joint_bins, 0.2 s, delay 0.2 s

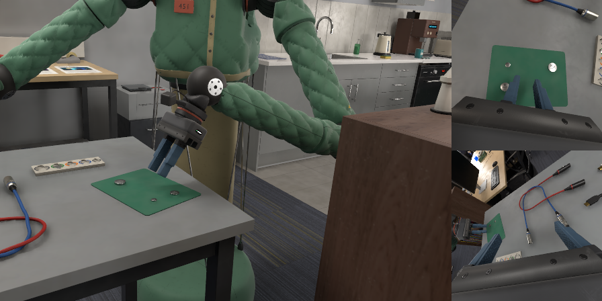R joints 21 48 -10 106 -96 70 -8, 786 -370 172, 45 66 -60, 58 -73 -37, 110. L joints 30 29 -45 118 -142 80 12, 703 17 48, 40 -40 -82, -71 -71 0, 29. Torso joints 759. Camera 1511 222 372, -95 -7 -32, -10 99 6

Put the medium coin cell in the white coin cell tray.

128 128 128 128 128 128 128 255 127 131 130 124 131 123 123 66 128
